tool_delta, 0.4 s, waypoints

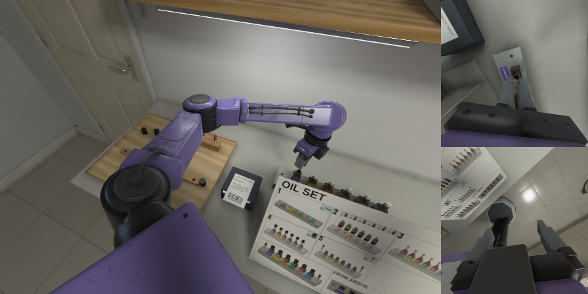R 375 298 -144, 0 100 0, 60 0 -80, 94. L 278 537 378, -1 100 -1, 82 1 58, 11. Base. Head 53 50. Camera 1539, 0 77 64, 100 0 0

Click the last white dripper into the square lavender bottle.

R500498499 L495507516498500500489 B500500501 E500500
